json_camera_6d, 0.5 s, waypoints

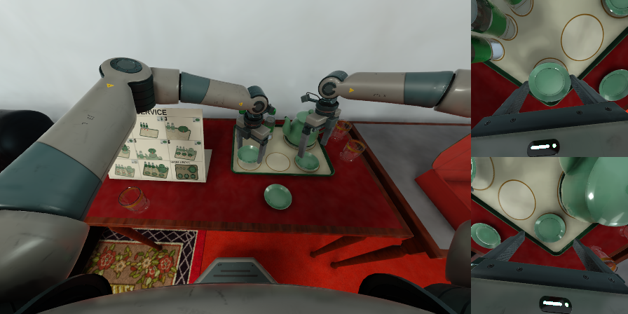R 330 -38 671, 8 73 68, 86 -39 32, 128. L 63 -17 704, 0 64 77, 71 54 -45, 106. Base. Head 0 50. Camera 588, 0 -64 -77
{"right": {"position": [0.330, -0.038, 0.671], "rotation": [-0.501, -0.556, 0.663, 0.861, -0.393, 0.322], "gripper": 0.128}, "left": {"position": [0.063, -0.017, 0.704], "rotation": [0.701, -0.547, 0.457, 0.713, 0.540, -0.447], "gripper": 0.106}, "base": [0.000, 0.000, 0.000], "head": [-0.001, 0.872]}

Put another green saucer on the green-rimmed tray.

{"right": {"position": [0.330, -0.038, 0.670], "rotation": [-0.501, -0.556, 0.663, 0.861, -0.393, 0.322], "gripper": 0.128}, "left": {"position": [0.063, 0.005, 0.730], "rotation": [0.707, -0.545, 0.450, 0.707, 0.541, -0.456], "gripper": 0.096}, "base": [0.000, 0.000, 0.000], "head": [-0.002, 0.872]}
